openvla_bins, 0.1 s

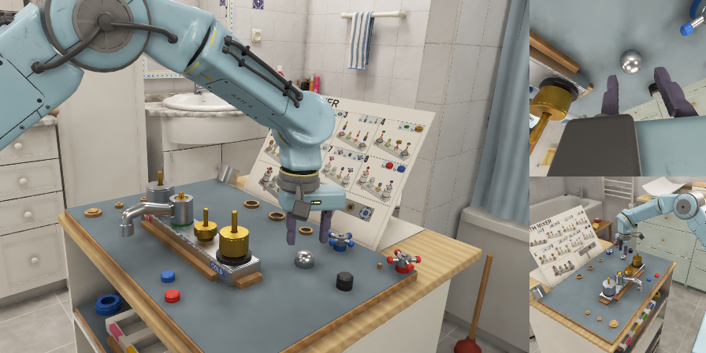R 50 102 698, -4 95 30, 98 -2 20, 46. Base. Camera 1179, 4 -95 -30

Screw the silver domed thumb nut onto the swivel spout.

128 129 128 128 128 128 163 128 128 128
